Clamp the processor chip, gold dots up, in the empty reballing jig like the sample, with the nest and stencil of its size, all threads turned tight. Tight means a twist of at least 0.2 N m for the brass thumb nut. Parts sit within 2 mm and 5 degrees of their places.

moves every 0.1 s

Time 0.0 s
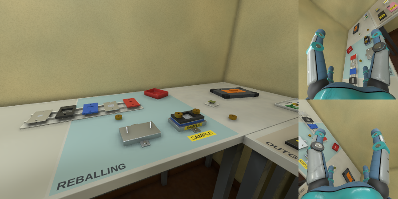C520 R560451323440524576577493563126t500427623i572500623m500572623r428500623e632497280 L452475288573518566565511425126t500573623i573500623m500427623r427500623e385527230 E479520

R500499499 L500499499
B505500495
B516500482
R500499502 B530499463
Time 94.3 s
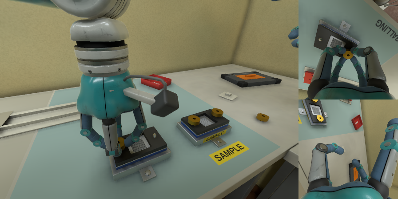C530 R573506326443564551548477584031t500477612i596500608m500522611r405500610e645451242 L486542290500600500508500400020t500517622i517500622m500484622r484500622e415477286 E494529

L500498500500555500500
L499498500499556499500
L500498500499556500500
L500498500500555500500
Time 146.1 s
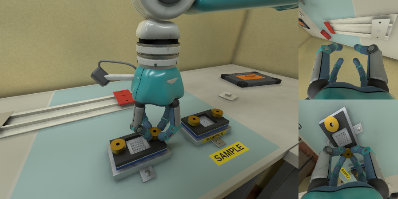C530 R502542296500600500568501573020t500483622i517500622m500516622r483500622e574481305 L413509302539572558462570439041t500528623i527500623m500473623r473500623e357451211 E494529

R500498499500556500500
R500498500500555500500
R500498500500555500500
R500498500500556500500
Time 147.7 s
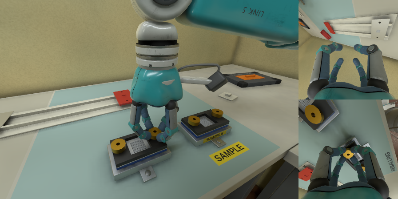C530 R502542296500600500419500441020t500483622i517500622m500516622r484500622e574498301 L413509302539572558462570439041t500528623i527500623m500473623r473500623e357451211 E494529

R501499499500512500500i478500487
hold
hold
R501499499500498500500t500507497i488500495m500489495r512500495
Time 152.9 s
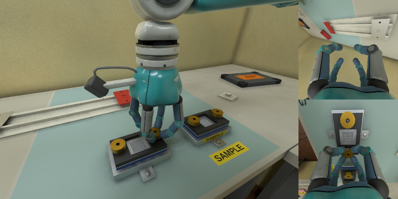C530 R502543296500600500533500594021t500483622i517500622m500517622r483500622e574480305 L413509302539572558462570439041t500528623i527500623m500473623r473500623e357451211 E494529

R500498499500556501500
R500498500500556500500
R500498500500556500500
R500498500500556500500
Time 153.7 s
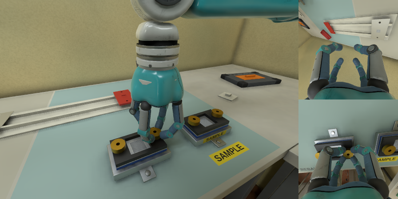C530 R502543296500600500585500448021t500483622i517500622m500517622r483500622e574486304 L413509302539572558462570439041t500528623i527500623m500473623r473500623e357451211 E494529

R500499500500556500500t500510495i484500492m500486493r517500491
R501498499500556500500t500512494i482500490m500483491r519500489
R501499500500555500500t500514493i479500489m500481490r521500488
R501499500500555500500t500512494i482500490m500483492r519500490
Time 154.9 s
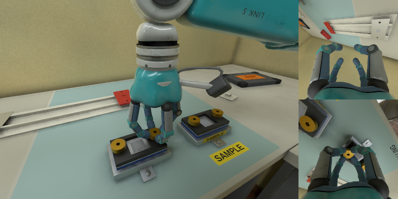C530 R502543296500600500409500459020t500484622i517500622m500517622r484500622e574498301 L413509302539572558462570439041t500528623i527500623m500473623r473500623e357451211 E494529

R501499499500500500500
hold
Rt500510494i483500491m500484492r517500491
R501499499500498500500t500504499i494500498m500494498r506500498
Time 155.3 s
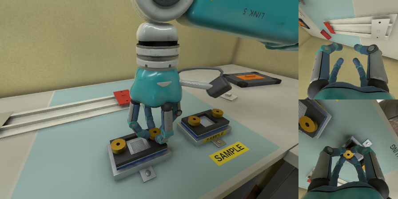C530 R502543296500600500409500460020t500484622i517500622m500517622r483500622e574498301 L413509302539572558462570439041t500528623i527500623m500473623r473500623e357451211 E494529

R501499499500493500500t500499500i501500500m500501500r499500500
R501499499500476500500t500498500i502500500m500502500r498500500
R501499499500459500500t500497500i503500500m500503500r497500500
R500498499500449500500t500497500i503500500
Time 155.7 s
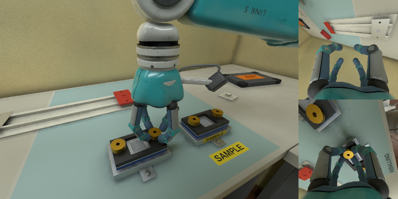C530 R502543296500600500427500432026t500481622i519500623m500520623r481500623e575496302 L413509302539572558462570439041t500528623i527500623m500473623r473500623e357451211 E494529

R500498499500446500500
R500499500500445500500
R500499500500444500500t500498500i502500500m500502500r498500500
R499498499500444500500r498500500
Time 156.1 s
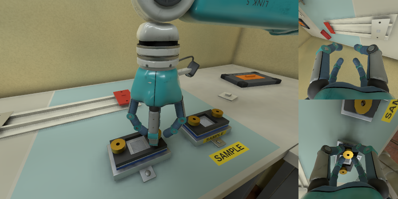C530 R502543297500600500490500400029t500479622i521500623m500521622r479500623e575491303 L413509302539572558462570439041t500528623i527500623m500473623r473500623e357451211 E494529

R500498499501444500500i502500500r498500500
R500499500501445500500r498500500
R500499499500444500500t500499501m500501501
R500498499500445500500
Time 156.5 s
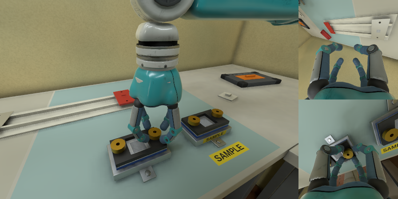C530 R502543296500600500575500433032t500477623i523500623m500523623r477500623e574487304 L413509302539572558462570439041t500528623i527500623m500473623r473500623e357451211 E494529

R500498499500444500500
R500499499500444500500
R500499500501445500500
R500499500500445500500
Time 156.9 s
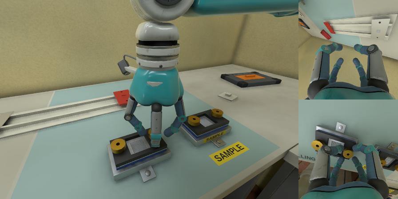C530 R502543296500600500599500511034t500477623i523500623m500523623r476500623e574483305 L413509302539572558462570439041t500528623i527500623m500473623r473500623e357451211 E494529

R500498499500444500500
R500498499500444500500
R500499499500445500500
R500499500501445500500
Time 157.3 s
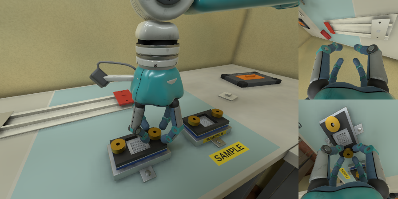C530 R502543296500600500567500575034t500477623i523500623m500523623r476500623e574480306 L413509302539572558462570439041t500528623i527500623m500473623r473500623e357451211 E494529

R500499500501445500500
R500498499500444500500
R500498499500444500500
R500499500500444500500
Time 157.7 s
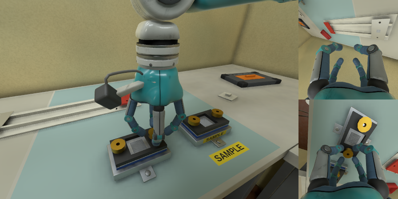C530 R502543296500600500480500598034t500477623i523500623m500523623r476500623e574477306 L413509302539572558462570439041t500528623i527500623m500473623r473500623e357451211 E494529

R500499499500444499500
R500499499501445500500
R500499499501445500500
R501498500500444500500
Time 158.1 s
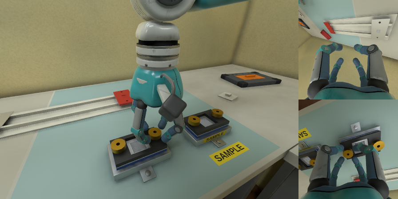C530 R502543296500600500414500551034t500477623i523500623m500523623r476500623e573475306 L413509302539572558462570439041t500528623i527500623m500473623r473500623e357451211 E494529

R500498499500448500500
R500499500500468500500
R500499499500488500500
hold
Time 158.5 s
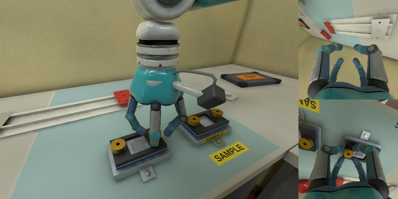C530 R502543296500600499400500503034t500477623i523500623m500523623r476500623e573474306 L413509302539572558462570439041t500528623i527500623m500473623r473500623e357451211 E494529

hold
R500499500500501500500t500505500i497500501m500495500r504500501
R500499500500503500500i496500501m500494500r504500501
R500499499500505500500t500505500i495500500m500494500r505500500
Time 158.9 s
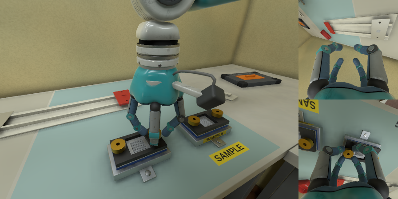C530 R502543297500600499400500506025t500481623i521500624m500519624r479500624e573474306 L413509302539572558462570439041t500528623i527500623m500473623r473500623e357451211 E494529

R500498499500509500500t500501499i498500499m500498499r503500499
R500498499500522500500t500506497i491500496m500491496r510500496
R500499499500537500500t500512494i483500492m500483491r517500491
R500499499500547500500t500515493i480500490m500479489r520500489
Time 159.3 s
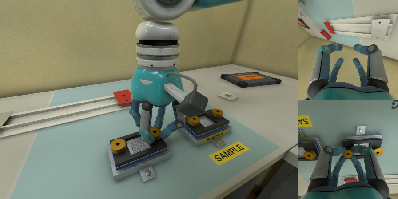C530 R502543296500600500411500545021t500483622i517500622m500517622r483500622e573475306 L413509302539572558462570439041t500528623i527500623m500473623r473500623e357451211 E494529

R500498499500552500500i481500490m500480489
R500498499500555500500t500514493i481500490m500480489r520500490
R500498499500556500500i481500489m500479488r520500489
R500498499500556500500t500515492i480500489
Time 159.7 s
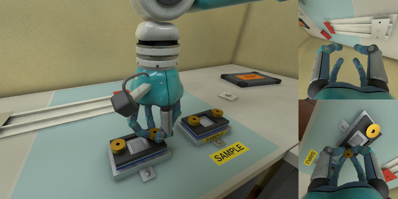C530 R502543296500600500462500593020t500483622i517500622m500517622r484500622e573477306 L413509302539572558462570439041t500528623i527500623m500473623r473500623e357451211 E494529

R500499499500556500500r521500488
R500499500500555500500i479500488m500478487
R500498500500555501500r522500487
R500498500500556501500
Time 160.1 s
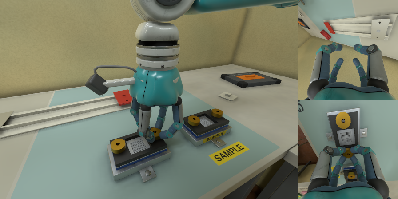C530 R502543296500600500552500585020t500483622i517500622m500516622r484500622e574479306 L413509302539572558462570439041t500528623i527500623m500473623r473500623e357451211 E494529

R500499500500556500500
R500499500500556500500
R500498500500555500500
R500499500500555500500
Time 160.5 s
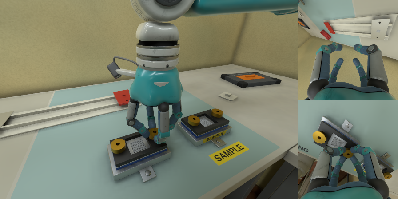C530 R502543296500600500596500529020t500483622i517500622m500516622r484500622e574482305 L413509302539572558462570439041t500528623i527500623m500473623r473500623e357451211 E494529

R500499500500556500500
R500498500500556500500
R500499500500555500500
R500499500500556500500
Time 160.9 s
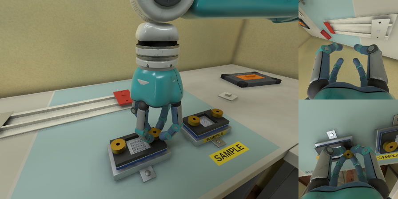C530 R502543296500600500580500440020t500483622i517500622m500516622r483500622e574486305 L413509302539572558462570439041t500528623i527500623m500473623r473500623e357451211 E494529

R500499500500556500500
R501499500500556500500
R501499500500555500500
R501499500500556500500
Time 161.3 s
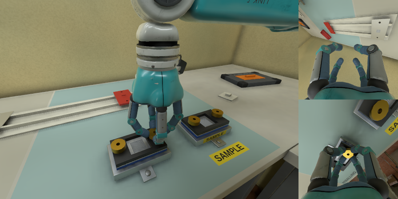C530 R502543296500600500509500400020t500483622i517500622m500516622r483500622e575490304 L413509302539572558462570439041t500528623i527500623m500473623r473500623e357451211 E494529

R501499500500554500500
R501499499500540500500
R501499499500526499500
R501499500500521499500
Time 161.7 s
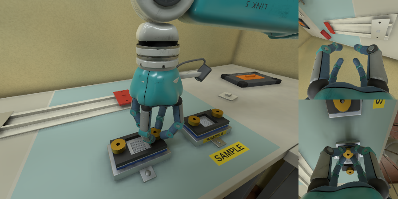C530 R502543296500600500457500410020t500484622i516500622m500516622r483500622e575493303 L413509302539572558462570439041t500528623i527500623m500473623r473500623e357451211 E494529

R500499499500493500500
hold
hold
hold
hold
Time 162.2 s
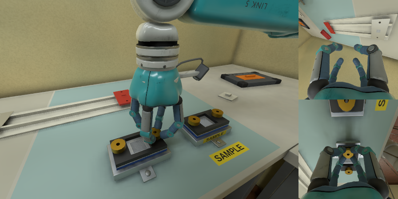C530 R502543296500600500466500406020t500484622i516500622m500516622r483500622e574493303 L413509302539572558462570439041t500528623i527500623m500473623r473500623e357451211 E494529

R500499499500502501500
R500499499500503501500
R500499499500504500500
R500499499500504500500
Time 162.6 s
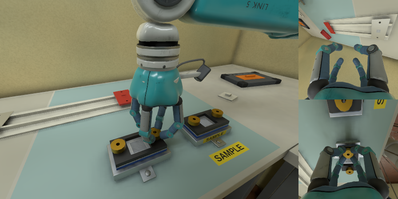C530 R502543296499600500461500408020t500484622i516500622m500516622r484500622e575493303 L413509302539572558462570439041t500528623i527500623m500473623r473500623e357451211 E494529

R500499499500504500500
R500499499500504500500
R500499499500504500500
R500499499500504500500
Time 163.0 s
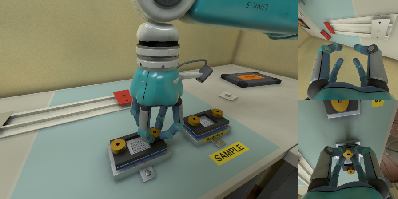C530 R502543296499600500456500410020t500484622i516500622m500516622r483500622e575493303 L413509302539572558462570439041t500528623i527500623m500473623r473500623e357451211 E494529

R500499499500503500500
R500499499500503500500
R500499499500503500500
R500499499500500500500
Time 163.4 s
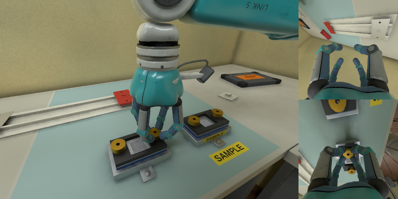C530 R502543296499600500454500411020t500484622i516500622m500516622r483500622e575494303 L413509302539572558462570439041t500528623i527500623m500473623r473500623e357451211 E494529

hold
Rt500515491i480500489m499478487
Rm499478487r523500486
Rm499478487
Rt500514493i482500491m499480489r521500488
R500498499t500506497i492500496m499491496r510500495
Rt500499500i501500500m500501500r499500500
R500497499t500498500i501500500m500502500r498500500
